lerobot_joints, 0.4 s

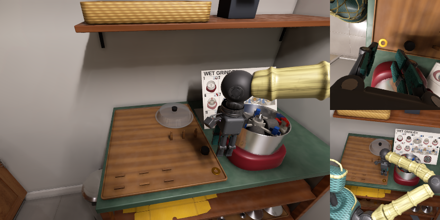R joints 131 44 59 127 -67 -74 -29, 563 -130 140, 0 -1 -100, 98 18 0, 42. Torso joints 559. Base. Head 8 34. Camera 138 12 566, 82 11 -56, 14 -99 0
{"j1.pos": 131.2, "j2.pos": 43.6, "j3.pos": 58.8, "j4.pos": 126.6, "j5.pos": -66.9, "j6.pos": -73.7, "j7.pos": -28.7, "grip.pos": 38, "t1.pos": 558.8, "forward.pos": 0.0, "left.pos": 0.0, "turn_left.pos": 0.0, "pan.pos": 7.9, "tilt.pos": 34.2}

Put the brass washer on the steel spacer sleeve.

{"j1.pos": 126.1, "j2.pos": 41.9, "j3.pos": 56.4, "j4.pos": 129.4, "j5.pos": -73.8, "j6.pos": -68.4, "j7.pos": -29.9, "grip.pos": 38, "t1.pos": 558.1, "forward.pos": -0.1, "left.pos": 0.1, "turn_left.pos": 0.0, "pan.pos": 7.8, "tilt.pos": 34.2}
